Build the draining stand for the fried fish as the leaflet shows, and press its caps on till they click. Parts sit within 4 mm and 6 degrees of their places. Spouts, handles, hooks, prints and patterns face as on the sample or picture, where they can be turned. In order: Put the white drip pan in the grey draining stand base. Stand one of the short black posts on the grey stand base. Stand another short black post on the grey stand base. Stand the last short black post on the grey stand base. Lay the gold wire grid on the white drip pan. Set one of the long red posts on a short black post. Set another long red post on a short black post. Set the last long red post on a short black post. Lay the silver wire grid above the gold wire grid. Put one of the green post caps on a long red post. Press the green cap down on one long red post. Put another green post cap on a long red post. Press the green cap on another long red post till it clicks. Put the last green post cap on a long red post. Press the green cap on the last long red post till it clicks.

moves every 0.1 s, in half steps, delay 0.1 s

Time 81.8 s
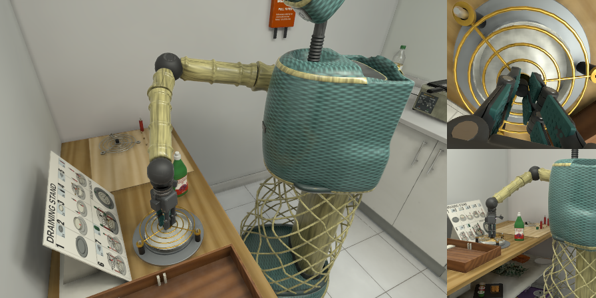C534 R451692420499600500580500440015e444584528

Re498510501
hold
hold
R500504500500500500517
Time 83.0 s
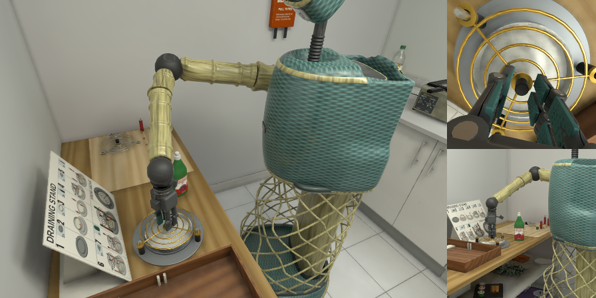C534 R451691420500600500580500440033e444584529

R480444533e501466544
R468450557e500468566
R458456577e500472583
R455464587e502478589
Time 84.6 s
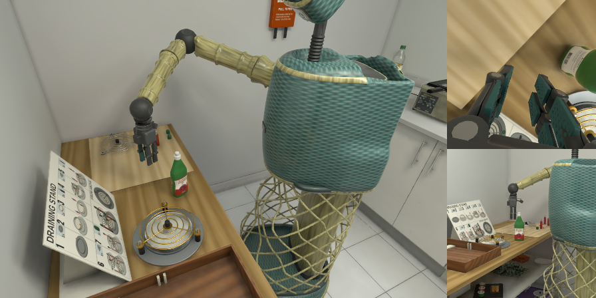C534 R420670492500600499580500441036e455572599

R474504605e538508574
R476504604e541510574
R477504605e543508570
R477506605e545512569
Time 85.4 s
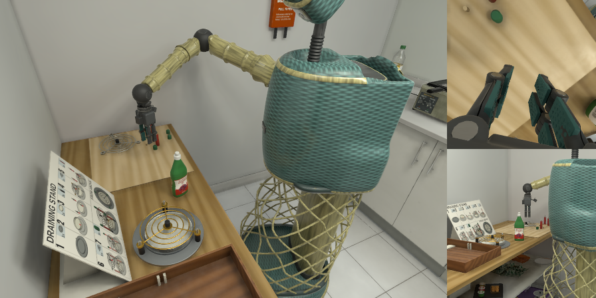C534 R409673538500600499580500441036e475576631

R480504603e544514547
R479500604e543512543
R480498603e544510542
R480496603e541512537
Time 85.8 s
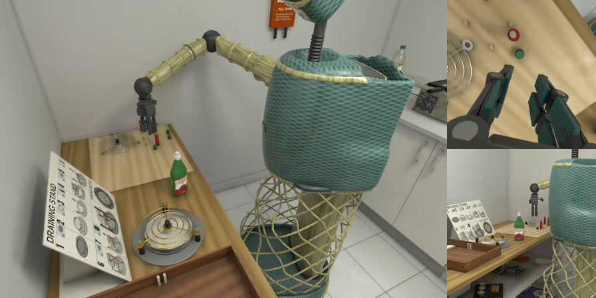C534 R405674562500600499580499441036e485580643

R479496604e537510532
R476496604e535510529
R476498604e532510526
R476500601e526512521
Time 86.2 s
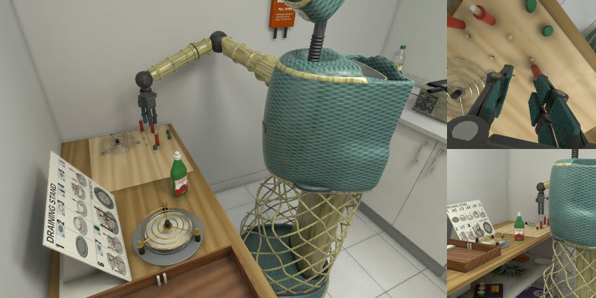C534 R399673585500600499580499441036e494582651

R477504595e519510515
R479508581e513508510
R483512563e509514508
R488514547
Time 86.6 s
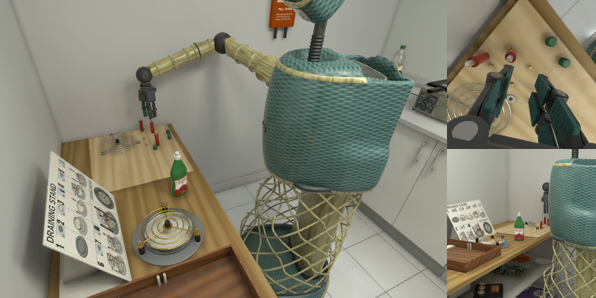C534 R394674606500600499580499441036e499584655

R491512532
R495508516
R498504504
R500500500
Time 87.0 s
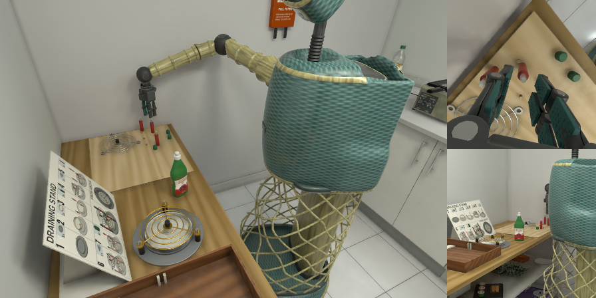C534 R392677614500600499580500441036e500586655

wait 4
R500498497
R501498494
hold
hold
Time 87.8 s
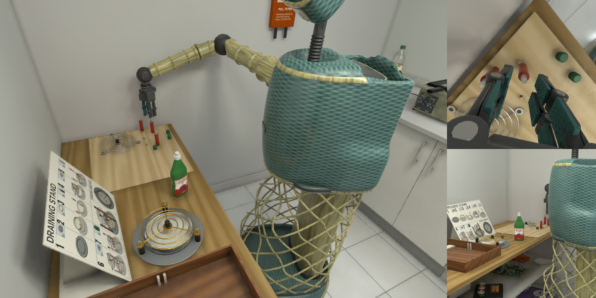C534 R392677614500600500580500440036e500586655

hold
R503508498
R506522495
R505542496
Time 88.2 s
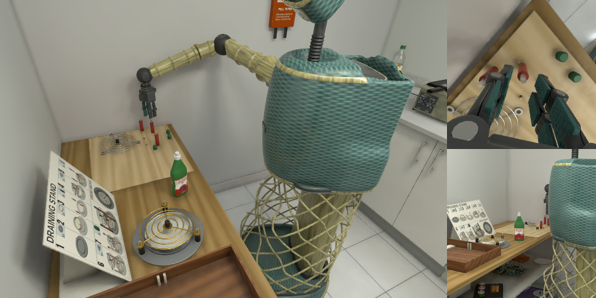C534 R392678614500600500580500440036e500586655

R503556498
R502558499e489524496
R502548499
R502534499
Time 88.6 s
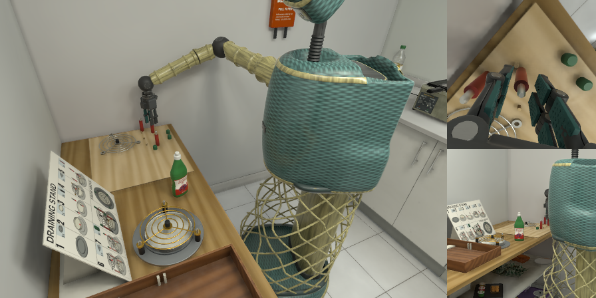C534 R393690613500600500580500441036e497590654

R502520499
hold
R500500500
R499498498500500500464
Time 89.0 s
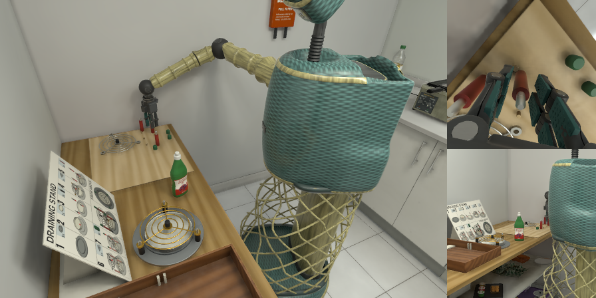C534 R393694613500600500580500440036e496592654

R500500497
hold
hold
hold
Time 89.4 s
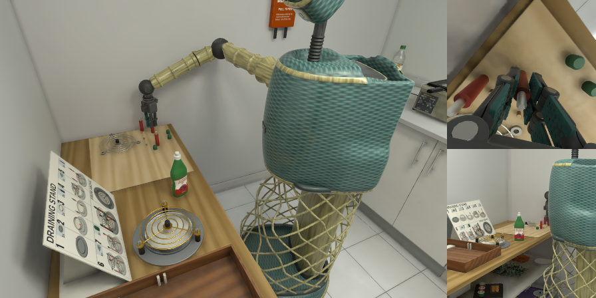C534 R393694613500600500580500440017e496591653

hold
R500488500
R500478497
R499474483
R501476464
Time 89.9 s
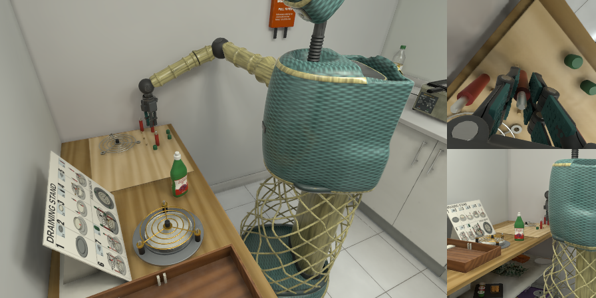C534 R393692613500600499580500440017e497591654

R502474440
R502470420e481490485
R503468405
R504470396
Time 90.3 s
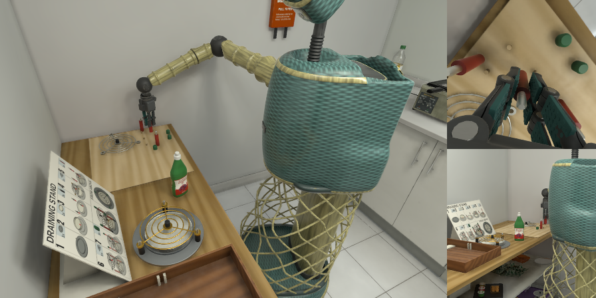C534 R393687601500600500580500441017e494588651

R504470394e462480466
R507472394e461486465
R507474394e461482462
R507476394e457482457
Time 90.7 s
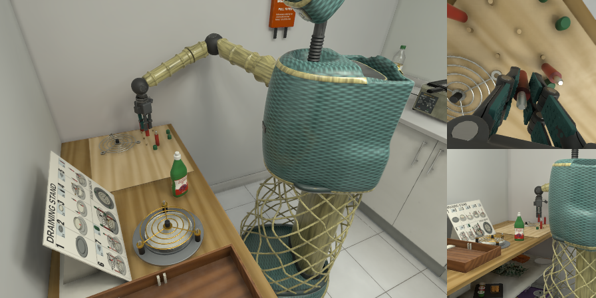C534 R394680579500600500580500440017e486584644

R509478393e459482456
R512480390e460482455
R513482392e457488450
R514484394e457486447
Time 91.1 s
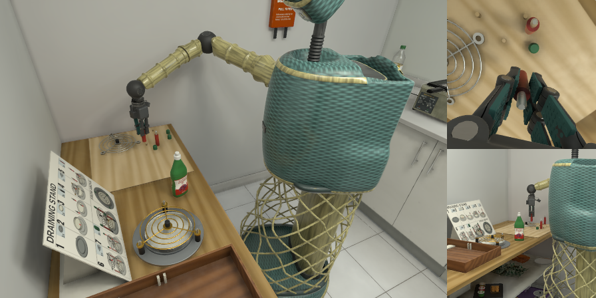C534 R396676555500600500580500441017e477579634

R516488392e458486444
R519490393e459490443
R520492394e460490440
R522492393e459486433
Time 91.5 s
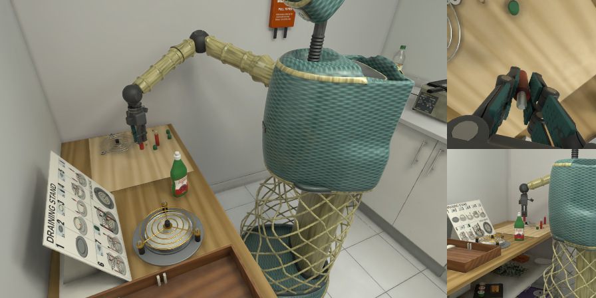C534 R400673532500600500580500440017e468576622

R522494390e460490430
R523496392e461494429
R524498393e464496429
R524498396e466496425
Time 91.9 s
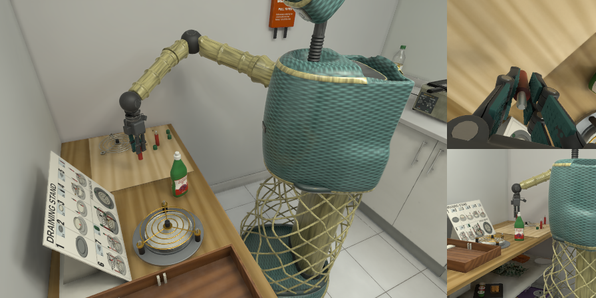C534 R405672508500600500580500440017e459574607

R526498395e467496420
R526498395e469498420
R526500395e472500421
R524500396e475500418
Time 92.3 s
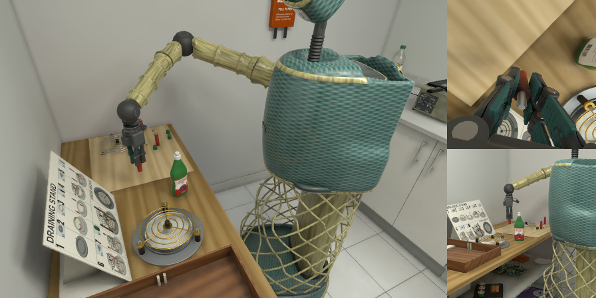C534 R410672485500600500580500440017e451573589

R526498395e477502414
R526498395e481502412
R526496395e484502409
R526494392e488502411
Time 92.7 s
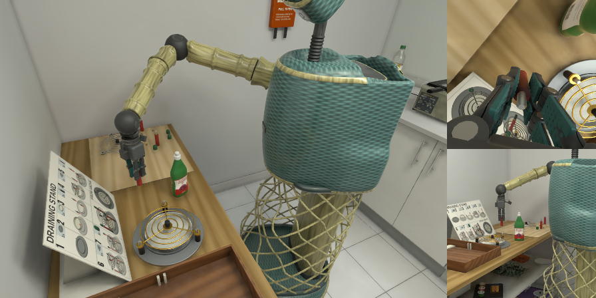C534 R416672462500600501580500440017e446573570

R524494396e491504409
R524494396e495504411
R523490395e498504408
R523488395e503504408
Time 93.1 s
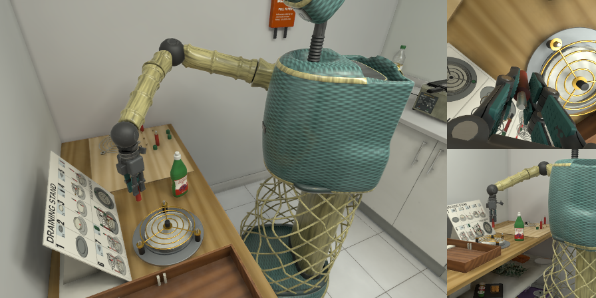C534 R421671438501600501580500440017e444574549

R523490395e506506405
R520490397e509508410
R519488403e512508413
R517492414e513510422
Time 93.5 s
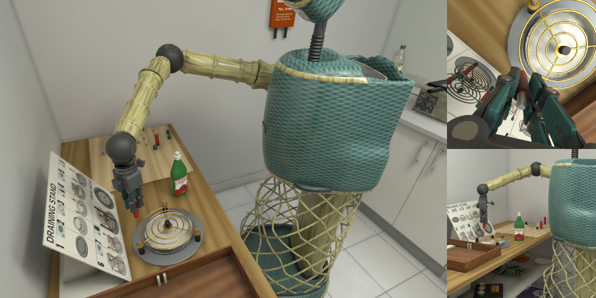C534 R426668415501600501580500440017e445576527

R514494432e513508438
R510496447e511508452
R506496465e507506470
R506498478
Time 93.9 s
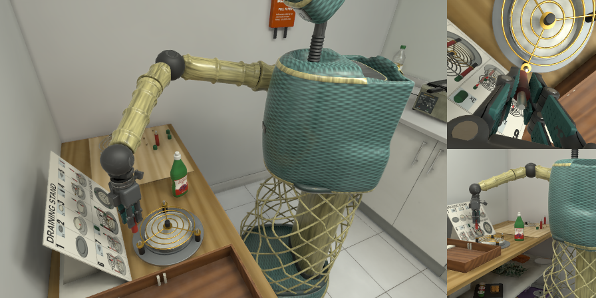C534 R429667399500600501580500440017e448578513

R502498489
hold
R501500502
hold
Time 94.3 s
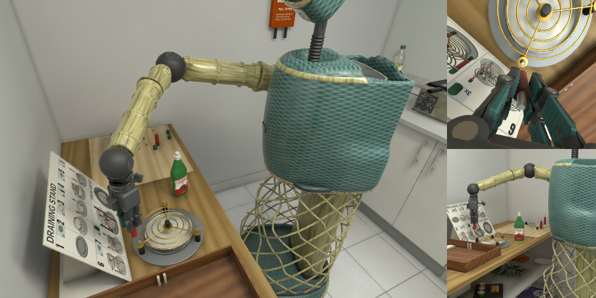C534 R429667396500600500580500440017e449578510

hold
hold
R498500501
R500500503
hold
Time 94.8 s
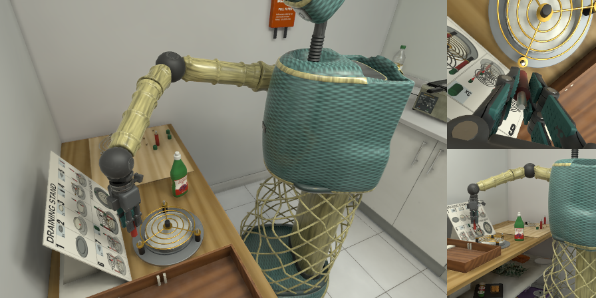C534 R429667396500600500580500440017e449578510

hold
hold
R501506502
R505516506
R509528508
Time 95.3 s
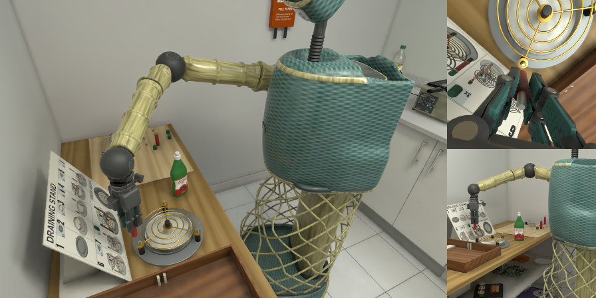C534 R430668397500600500580500441017e449578510

R510536510498500501500e494516509
R508538507e495520506
R504536505e496522498
R501532502
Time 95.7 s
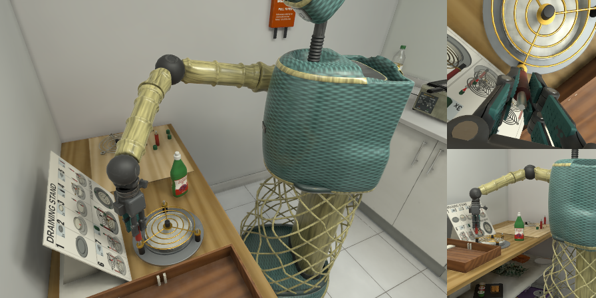C534 R431676399500600500580500441017e448581512

R500530500
R500528500
R501528502
R500528500
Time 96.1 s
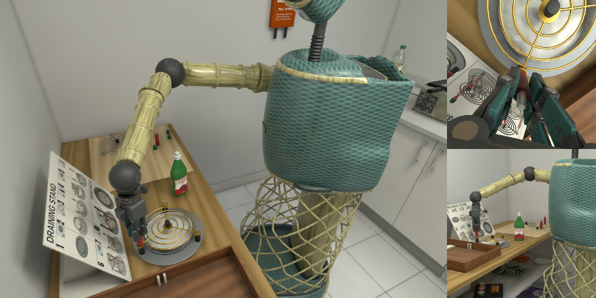C534 R431682399500600499580500440017e447584511

R500522500
hold
hold
R501524502e497518500
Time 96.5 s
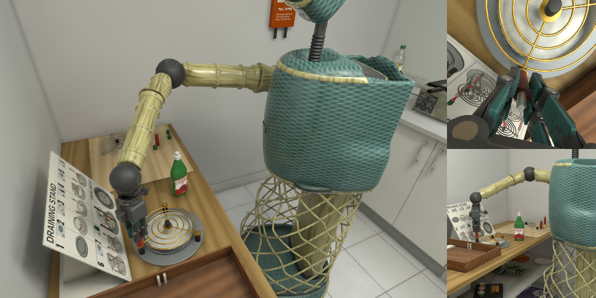C534 R431683399500600499580500440017e447585510

R501526502
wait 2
R500520500
R500512500
R500506500
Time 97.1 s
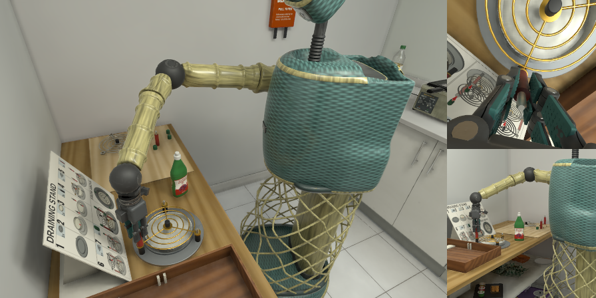C534 R431683399500600499580500440017e447586511

R500502500502500499515
hold
hold
hold
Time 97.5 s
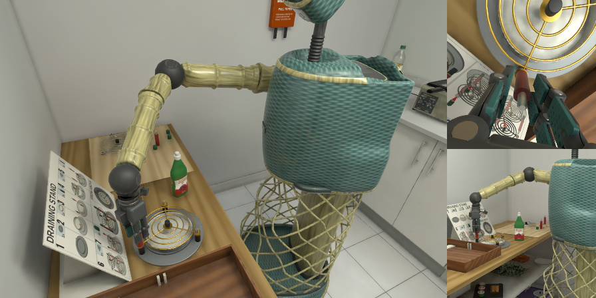C534 R431683399500600500580500440032e447585510

R502496499
R502488499
R500476500
R501456502e501476512
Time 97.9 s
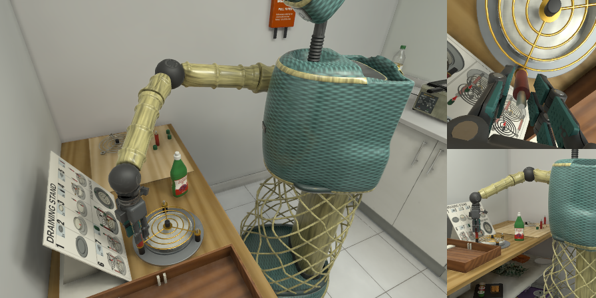C534 R431682398500600500580500440032e447585510

R500440503e501470512
R498436504e502468513
R498442511500500500503e502466519
R495448536e496468541
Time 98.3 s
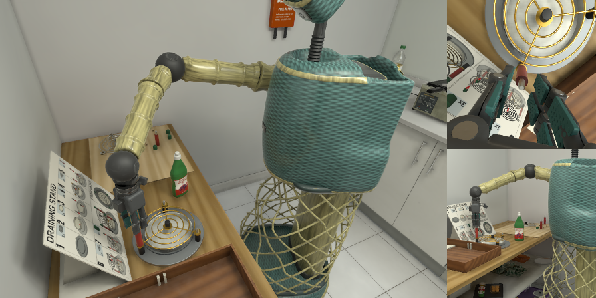C534 R431670399500600500580500440032e448578513

R492450562e492464566
R489456584e491464584
R488464597e493466593
R487472602e495474599
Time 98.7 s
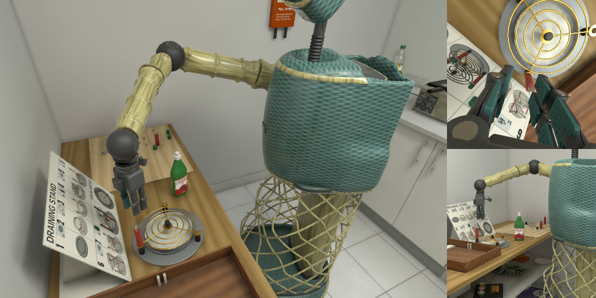C534 R430659411499600499580500440035e447570526

R487478605e499478601
R485484609e502482602
R484488611e506486604
R484494608e508494600
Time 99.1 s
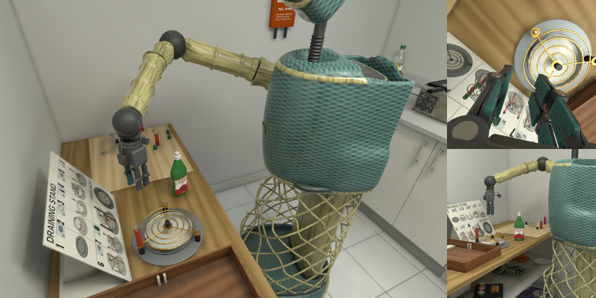C534 R427654435499600499580500441035e446565549

R485500609e512496599
R485504609e517496598
R484506608e519500594
R484508608e520506593
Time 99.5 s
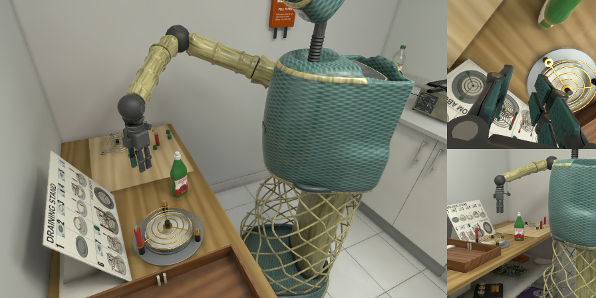C534 R424653459500600499580500441035e449563571

R483514606e523510590
R484518605e527512588
R484518608e531512587
R484518605e532514581
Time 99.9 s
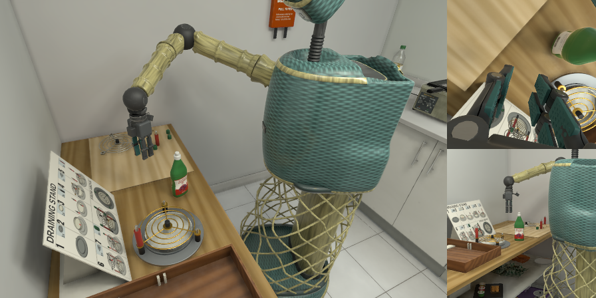C534 R420656482500600499580500441035e455565592

R486522604e535516582
R484524605e537518578
R486524606e538518574
R486524606e541522574
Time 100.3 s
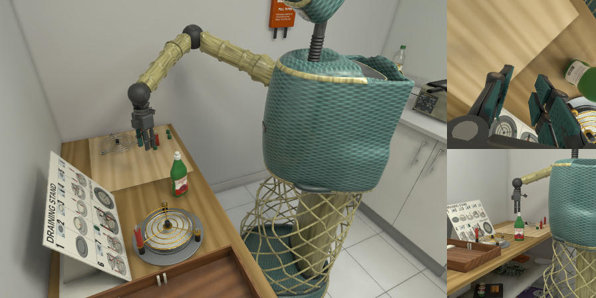C534 R416661506500600499580500441035e462569611

R486522604e543520570
R487522605e546518568
R487518605e548516564
R490518606e549520561
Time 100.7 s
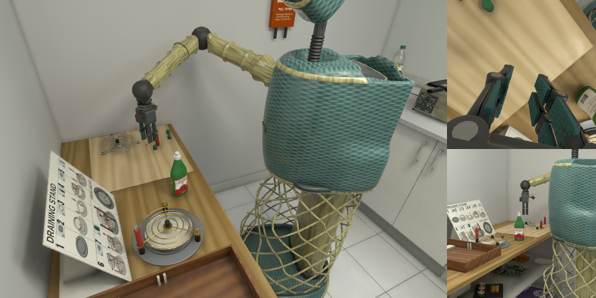C534 R413666529500600499580500441035e472573627

R491520607e550522560
R490520606e550520555
R490520603502500499500e549520551
R493520596e547518545
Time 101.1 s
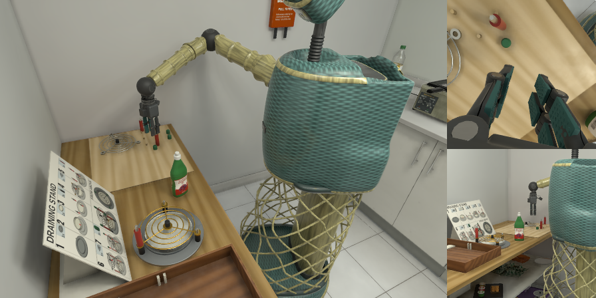C534 R411670553500600499580500441035e484578641

R494520585e542518539
R494520568e532514529
R496520551e523512520
R497514532e514508512
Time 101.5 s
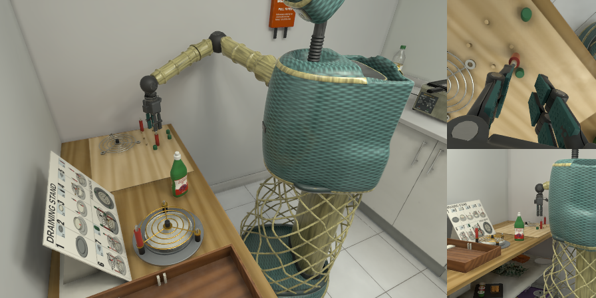C534 R409675572500600499580499441035e493582650

R499508518e508504507
R499502508e501502502
R500500500e501502502
hold
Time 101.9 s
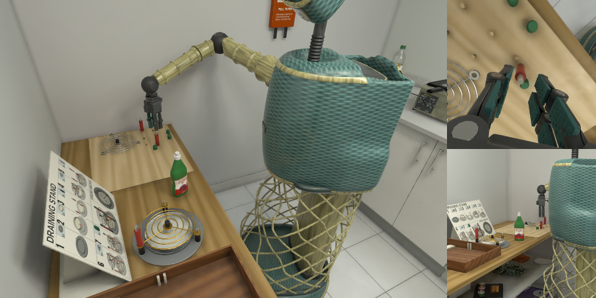C534 R408678577500600500580499441035e495583651

hold
hold
hold
R500498497
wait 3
R498510497
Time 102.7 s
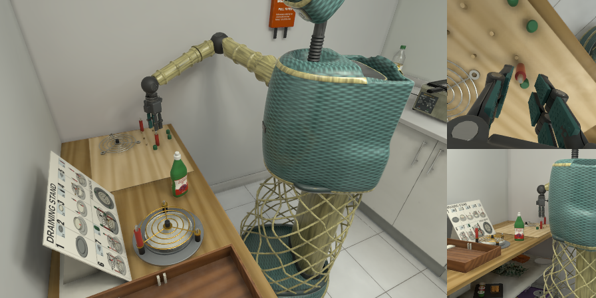C534 R409677577500600500580500441035e495584651

R498522497
R500542497
R500556497
R500558500e488522494
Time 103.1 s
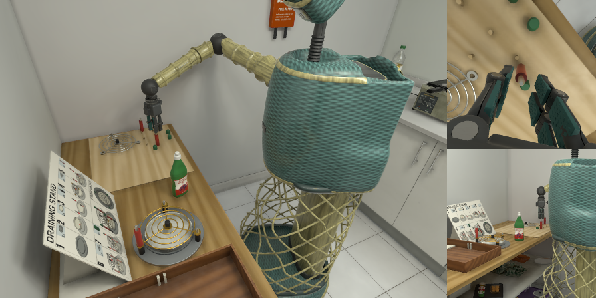C534 R408683576501600500580499441035e493585650

R500548500e488524494
R502534499
R502520499
R502510499
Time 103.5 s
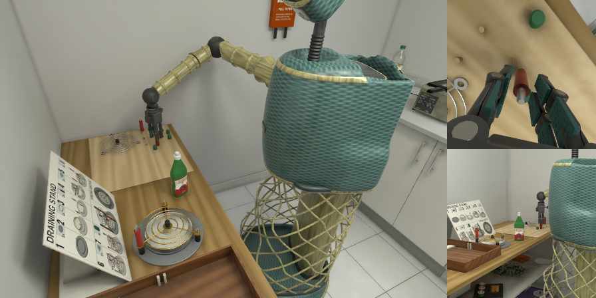C534 R408693576501600500580499440035e491589649

hold
hold
R500498500501500502465
hold
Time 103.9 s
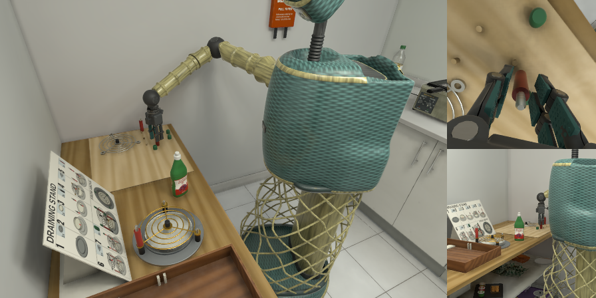C534 R408695576500600500580499440035e490589649

R500498497500500500500
hold
hold
hold
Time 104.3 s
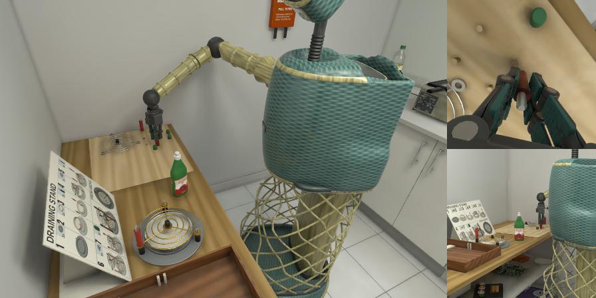C534 R408695576500600500580500440017e490589649

R502488499
R502474499
R501454492
R501440479
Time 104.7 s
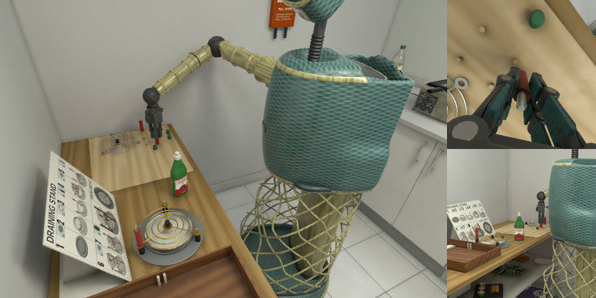C534 R408691576500600500580500440017e491588649

R502436453e493476490
R506440428e479478479
R509452410e462478463
R511462399e457474457
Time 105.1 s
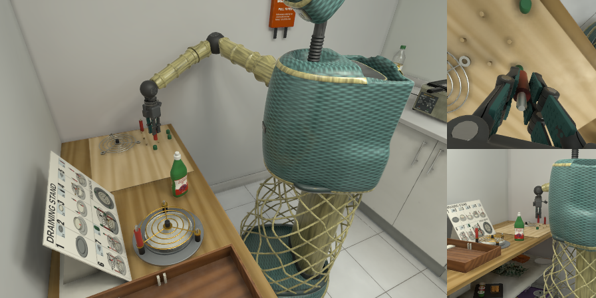C534 R409678565500600500580500440017e489583647

R513474392e451476449
R513480392e449482446
R515484391e448484442
R515488391e448482434
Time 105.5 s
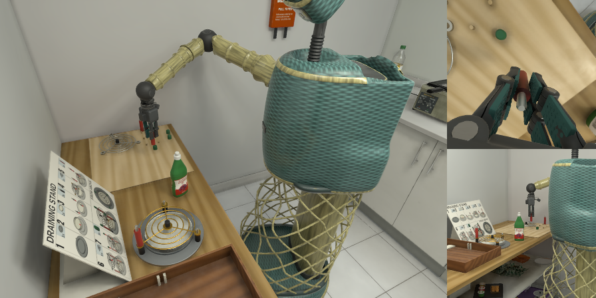C534 R412672541500600501580500441017e479578636

R518490391e449486433
R519490390e451488432
R520494391e452490426
R522496390e454492427
